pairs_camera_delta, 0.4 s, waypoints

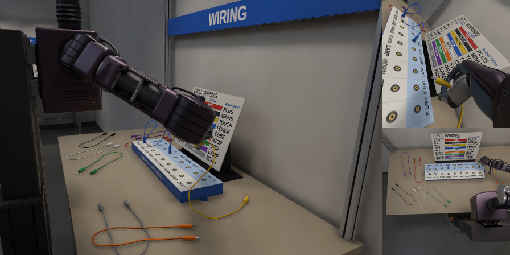R 36 70 1004, 13 89 43, 21 -45 87, 2, tips 16 28 89, 15 48 91, 6 38 53, -8 36 47, -18 35 43. Base. Camera 481, 3 -97 -25

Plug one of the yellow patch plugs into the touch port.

position x=-50 y=-26 z=+67 rotation rx=-1.4 ry=-5.7 rz=-19.5 grip=-2 thumb thumb_x=+0 thumb_y=+7 thumb_z=-3 index index_x=+1 index_y=-7 index_z=-4 middle middle_x=+0 middle_y=-1 middle_z=+1 ring ring_x=+0 ring_y=+0 ring_z=+0 little little_x=+0 little_y=+0 little_z=+0 | base forward=+0 left=+0 turn_left=+0.0
